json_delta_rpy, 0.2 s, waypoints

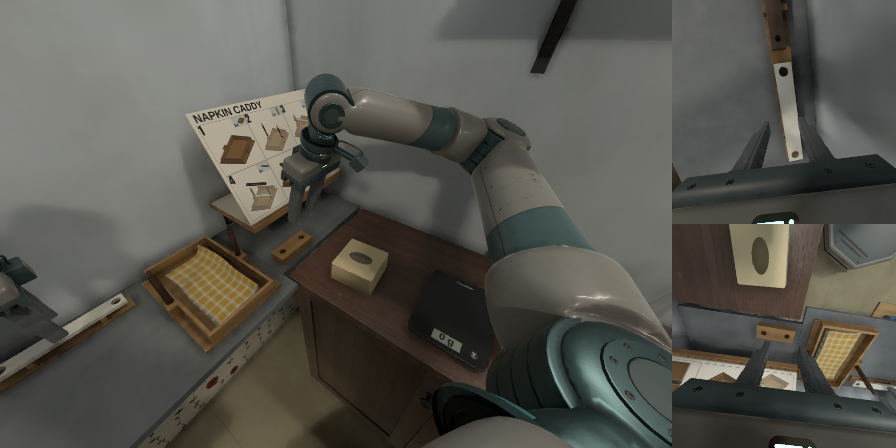R 570 -223 198, 30 13 -95, -39 92 0, 50. L 635 304 78, 9 3 -100, 92 38 10, 52. Base. Camera 128 -45 529, 67 -41 -62, -53 -85 0

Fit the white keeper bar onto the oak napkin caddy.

{"right": {"position": {"x": 0.4, "y": 0.6, "z": 0.0}, "rotation": {"roll": 0.1, "pitch": -0.1, "yaw": 0.0}}, "left": {"position": {"x": 15.0, "y": 9.8, "z": -42.1}, "rotation": {"roll": -0.9, "pitch": 3.1, "yaw": 0.0}}, "base": {"forward": -0.3, "left": 0.4, "turn_left": 0.0}}
